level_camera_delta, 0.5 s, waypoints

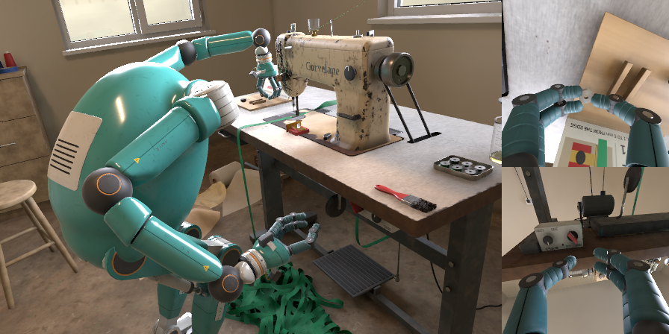R 79 480 744, 80 -14 59, -59 0 80, 26, tips 0 -22 145, 12 21 147, -12 21 147. L 40 358 1503, 6 100 3, -69 2 72, 11, tips 0 16 130, 12 -12 130, -12 -11 131. Base. Camera 1150, -4 40 92, 99 11 0

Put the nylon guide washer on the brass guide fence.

R500500500500500500501t500500501i500500500m500500500 L429511339502457481489t500498498i500503499m500503499 B500500500
